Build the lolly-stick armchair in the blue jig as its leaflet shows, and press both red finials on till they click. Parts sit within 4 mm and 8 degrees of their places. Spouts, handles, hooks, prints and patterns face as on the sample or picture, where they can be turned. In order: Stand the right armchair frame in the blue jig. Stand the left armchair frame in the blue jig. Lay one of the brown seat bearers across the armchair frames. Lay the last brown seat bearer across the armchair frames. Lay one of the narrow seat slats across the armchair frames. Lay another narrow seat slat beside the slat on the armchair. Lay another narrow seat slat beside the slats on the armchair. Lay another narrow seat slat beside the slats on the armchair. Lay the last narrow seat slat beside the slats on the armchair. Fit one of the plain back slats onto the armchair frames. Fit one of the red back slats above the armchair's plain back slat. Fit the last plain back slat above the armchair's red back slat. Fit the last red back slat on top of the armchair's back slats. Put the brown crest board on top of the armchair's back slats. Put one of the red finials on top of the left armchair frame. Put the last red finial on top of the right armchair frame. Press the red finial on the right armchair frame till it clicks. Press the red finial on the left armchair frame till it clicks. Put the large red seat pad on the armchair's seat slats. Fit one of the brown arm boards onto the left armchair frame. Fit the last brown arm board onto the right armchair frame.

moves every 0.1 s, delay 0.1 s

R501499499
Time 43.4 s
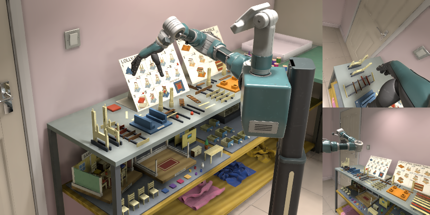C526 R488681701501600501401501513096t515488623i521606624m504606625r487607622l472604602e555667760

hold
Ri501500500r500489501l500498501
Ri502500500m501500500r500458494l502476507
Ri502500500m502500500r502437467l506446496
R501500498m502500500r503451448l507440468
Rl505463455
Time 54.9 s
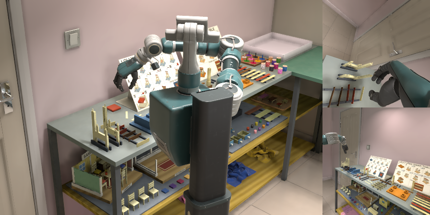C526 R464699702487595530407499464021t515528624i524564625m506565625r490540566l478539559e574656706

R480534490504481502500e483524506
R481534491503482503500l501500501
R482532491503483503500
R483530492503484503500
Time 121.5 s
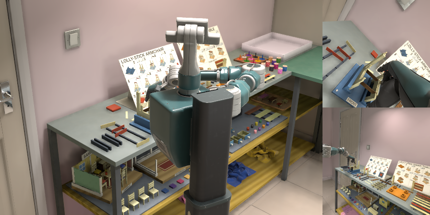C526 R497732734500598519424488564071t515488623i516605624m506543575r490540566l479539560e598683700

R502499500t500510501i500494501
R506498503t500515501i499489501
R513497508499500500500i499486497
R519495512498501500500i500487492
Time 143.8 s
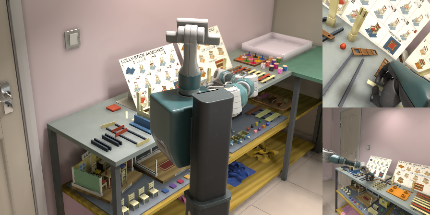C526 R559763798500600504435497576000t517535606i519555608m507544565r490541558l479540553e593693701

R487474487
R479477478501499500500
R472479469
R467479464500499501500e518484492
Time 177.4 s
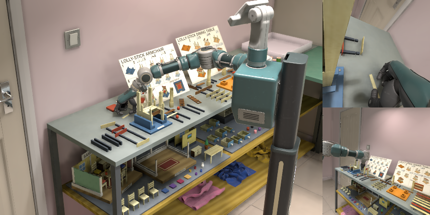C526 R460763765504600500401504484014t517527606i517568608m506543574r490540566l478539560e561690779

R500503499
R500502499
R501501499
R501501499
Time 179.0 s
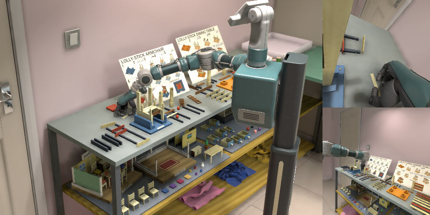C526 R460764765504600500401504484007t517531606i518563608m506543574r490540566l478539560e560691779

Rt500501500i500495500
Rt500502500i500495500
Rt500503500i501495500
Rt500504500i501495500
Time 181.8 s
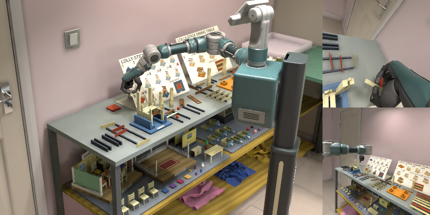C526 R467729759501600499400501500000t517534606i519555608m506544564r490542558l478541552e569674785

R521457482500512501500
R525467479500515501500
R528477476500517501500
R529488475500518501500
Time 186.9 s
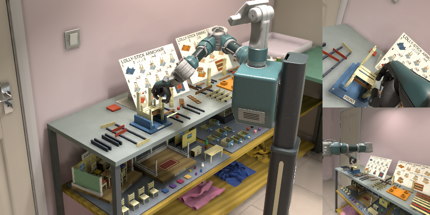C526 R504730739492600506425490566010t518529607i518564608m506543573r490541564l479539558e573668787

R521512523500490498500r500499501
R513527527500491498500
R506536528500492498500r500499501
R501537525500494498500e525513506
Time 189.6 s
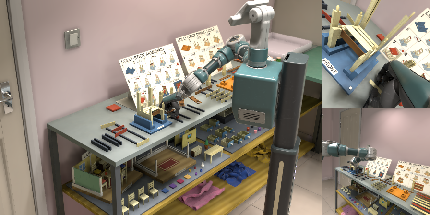C526 R513760760497600503412496548010t518529607i518564608m507543574r490540566l478539559e597681794

R500502499
R500502499
R500502499
R501502499
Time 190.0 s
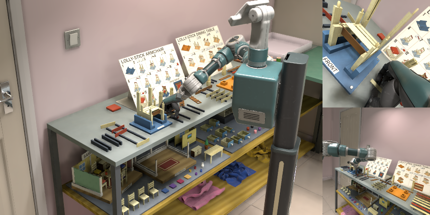C526 R513762760497600503412496548010t518529607i518564608m507543574r490540566l478539559e596682794

R501499499
hold
R500499499
hold
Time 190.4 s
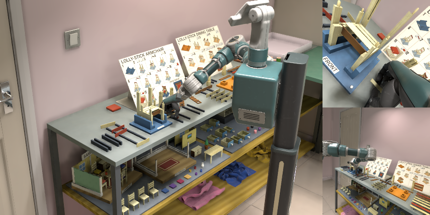C526 R513762760497600503412496548010t517529606i518564608m507543574r490540566l478539559e596682794

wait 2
Rt500505500i501495500
hold
R501500499i500495500
Rt500502500i500495500
Ri500495500
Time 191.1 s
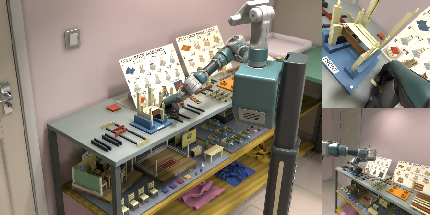C526 R513762760497600503412496548003t517533607i518560608m507543574r490540566l478539559e596682794

Rt500502500i501495500
Rt500503500i501495500
Rt500500499i500498499
R500500499t501502498i501496497m500500498r500501498l500500498
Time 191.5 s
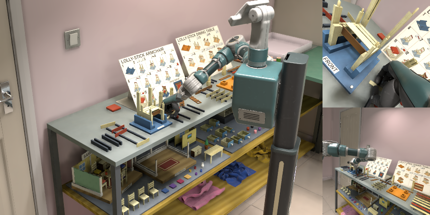C526 R513762760497600503412496548000t517535607i519555609m507543574r490540566l478539559e596682794

Rt501503497i501496496m500500497r500500497l501500497
Rt501505498i501495498m500500497r500500497
Rt500505498m500500497r500500497l501501498
Rm500500497r500500497l500500498
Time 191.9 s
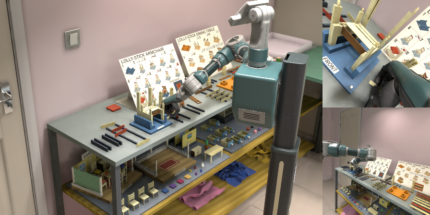C526 R513762760497600503412496548000t518534606i519555608m507543572r490540563l479539557e596682794

Rm500500497r500500497l500500498
hold
Ri501495497m500500497r500501498l500501498
hold
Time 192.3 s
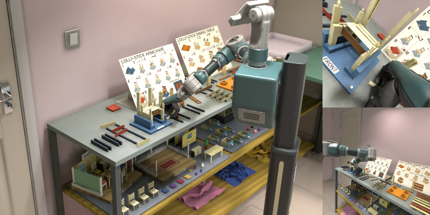C526 R513762760497600503412496548000t518534607i519555609m507543568r490540560l479540554e596682794

R501497499
R501492499m500501498r499501499l500501499
R500483498
R500473497
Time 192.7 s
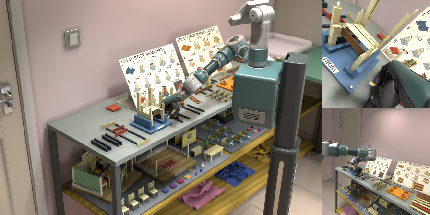C526 R513761760497600503412496548000t517534607i520554609m507544565r490541558l478541553e597682794

R499463493500501500500
R497454488500502500500e499482499
R495450483500503500500e492479499
R494449480500504500500e485479496
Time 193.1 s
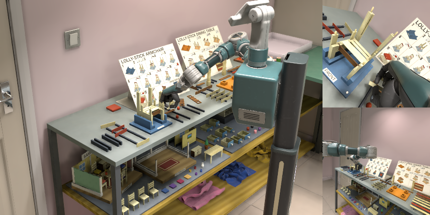C526 R512746757497600503413496549000t517534607i520554609m507544564r490542558l478541552e598676795

R492456474500505500500e476479494
R489469465501507500500
R487484459501508500500
R485499456501509500500
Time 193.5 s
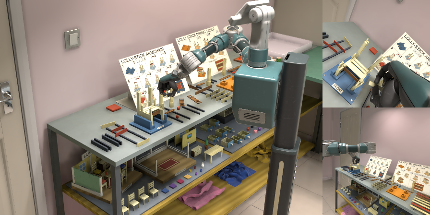C526 R509728747497600504417495556000t517534607i520554609m507544564r490542558l478541552e586668792

R487508459500508500500
R489510466500507501500e459502479
R493508476500505501500e471500482
R496506483500503500500e481503488
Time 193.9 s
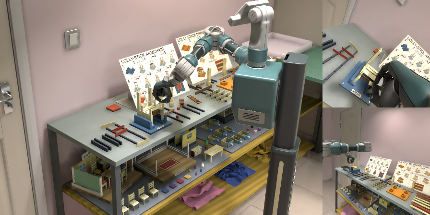C526 R503729730497600504424495565000t517534607i520554609m507544564r490542558l478541552e565667782

R498503490500502500500e490504494
Rt502505498r500501499e496502497
hold
hold
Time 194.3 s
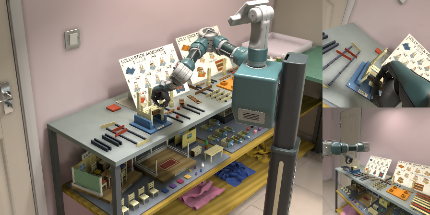C526 R501731726497600505427494568000t517534607i520554609m507544564r490542558l478541552e559668779

hold
R494500505504501505500
R487501512508503510500
R481503517506503508500
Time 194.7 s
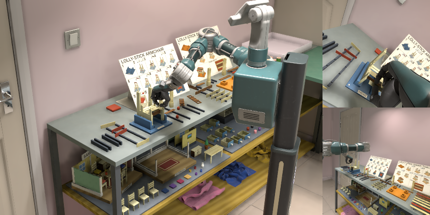C526 R500731727494600507427491568000t518534607i520554609m507544564r490542557l478541552e559668779

R480504518
R484507515e505501504
R491510509
R496513503
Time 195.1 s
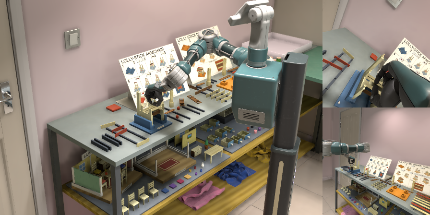C526 R492733735488599512430483569000t518534607i520554609m507544564r490542557l478541552e559669779

R499516500
R501517498
R502514498
R503511497
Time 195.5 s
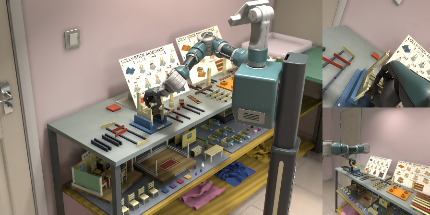C526 R491740736487598512430483569000t518534607i520554609m507544564r490542557l478541552e559673779

R502507497
R502506498
R501504499
R501503500
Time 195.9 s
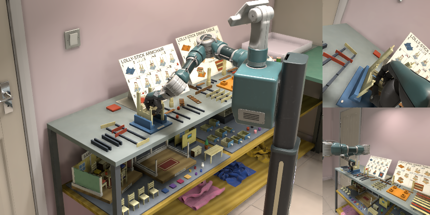C526 R492744735487598512430483569000t518534607i520554609m507544564r490542557l478541552e558675779

R501502501
hold
R500502501
R500502499
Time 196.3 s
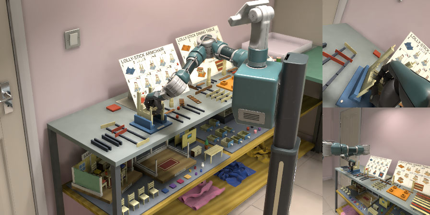C526 R492744736487598512430482569000t519534607i520554608m507544564r490542557l478541552e559676779

R501501498
R502501497
R502500496
hold
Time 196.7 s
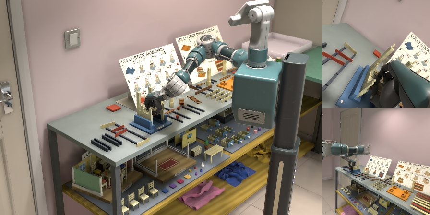C526 R492744736487598512430482569000t519534607i520554608m507544564r490542557l478541552e558676779

hold
hold
R501500499
hold
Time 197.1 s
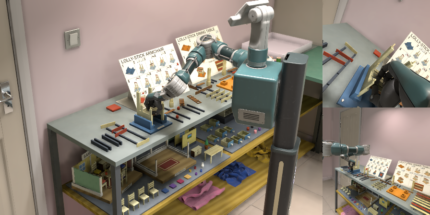C526 R492744735487598512430483569000t518534607i520554608m507544564r490542557l478541552e558676779

hold
Rt501504498
Rt500502499i500498499
R500499499t500499500i500501500
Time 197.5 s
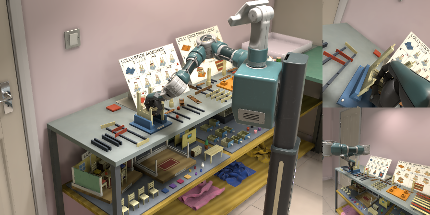C526 R492744735487598512430483569000t518534607i520554608m507544564r490542557l478541552e558676779

R500498499
R500496499t500498500i500502500e501495501
R501494499t500494501i499508500m500499503r500500502l500499502
R502493497t499493501i498510500m500500506r500500504l500499504
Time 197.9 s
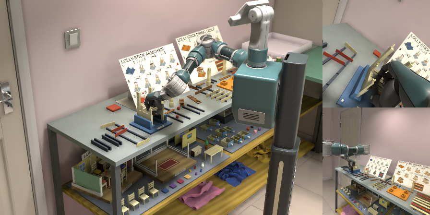C526 R492744735487598512430483569001t518533607i520555608m507544564r490542557l478541552e558675779

R504486496t499497500m500499507r500500504
R505478494m500500506r500500503l500500503
R506474493r500498504
R507477493t500501499i500500499m500500502l500500502e502486500
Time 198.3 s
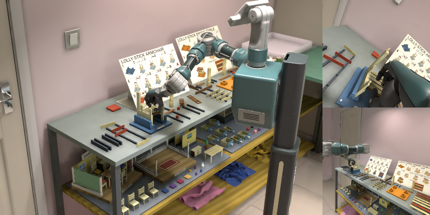C526 R493738734487598512430482569011t518528607i518565608m507543572r490542562l478540556e559672779

R506483495r500499503
R504489496l501500501
Rr500500501
Rl501499501
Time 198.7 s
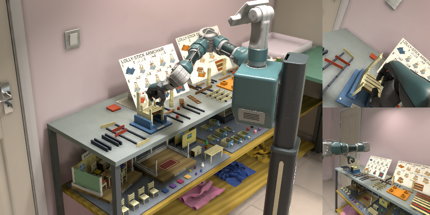C526 R495730732487598512430482569010t518529606i518565607m507543574r490540565l478540558e559668779

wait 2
Rt500499501i500501502m500500501
Rt500493509i499509511m499501512
Rt502482517i500524517m498510532
Rt501470516i503534513m499539546
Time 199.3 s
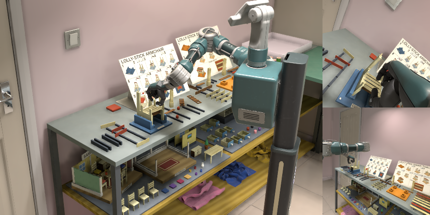C526 R495730732487598512430483569013t518527609i517568612m506543577r490540566l479539559e559668779

Rt499470508i506528504m501559536
Rt497477500i506514499m502544516
Rt497488498i504505499m501525502
Rm500511500
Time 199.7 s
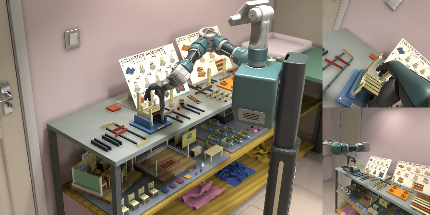C526 R495730732487598512430483569091t517493624i522604624m506596626r490540566l479539559e559668779

hold
hold
R502494497
R504488496
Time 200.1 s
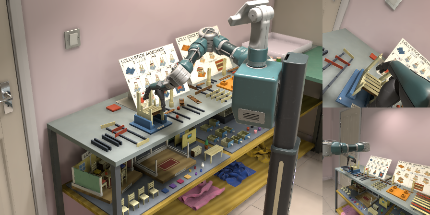C526 R495730732487598512430483569096t515488623i524605624m506606626r490540566l479539559e559668779

R506482494
R507479493
R506481493
R504487495
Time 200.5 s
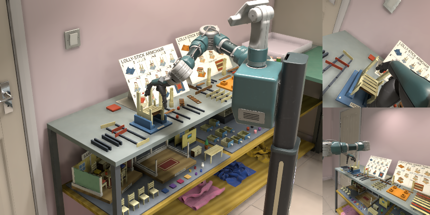C526 R497723730487598512430482569096t515488623i524605624m506607626r490540566l479539559e560665779

R502493497
hold
hold
hold
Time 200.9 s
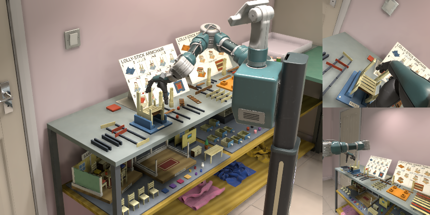C526 R498720729487598512430483569096t515488623i524605624m506607626r490540566l479539559e560663779

hold
B501505500
B504517500
B507533500
B510546500
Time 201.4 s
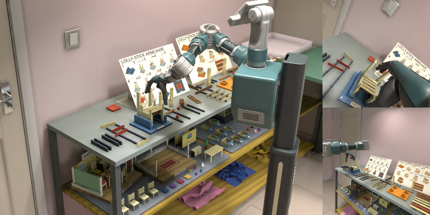C526 R496720727487598512430483569096t515488623i524605624m506607626r490540566l479539559e558663776

B511553500
B511551500
B508542500
R503499503500500500500 B505528500
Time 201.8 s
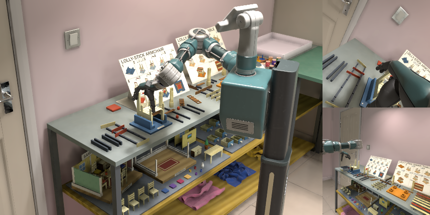C526 R483720707488598512430483569096t515488623i524605624m506607626r490540566l479539559e546663759

B502511500
R503500502
hold
hold
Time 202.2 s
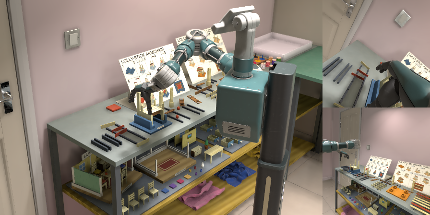C526 R481720704488598512430483569096t515488623i524605624m506607626r490540566l479539559e542663753

hold
hold
hold
hold
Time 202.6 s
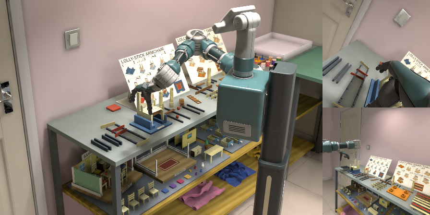C526 R481720704488598512430483569096t515488623i524605624m506607626r490540566l479539559e542663753

hold
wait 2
R500500499t500503501i500499501m500499500
R498501500t500511501i500490501m500494499
R495503502500501499500t500516501i500484501m500488500
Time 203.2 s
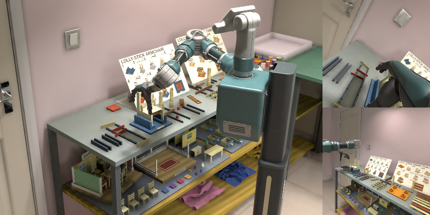C526 R481720704488598512430483569096t515488623i524605624m506606626r490540566l479539559e542663753

R491506506501502498500t500513500m500488500
R486509509501502498500t499511500i500489500m500487500
R480512512501503498500t499513500i500488500m500488500
R476515515502503497500t500514500i500488500m500488500
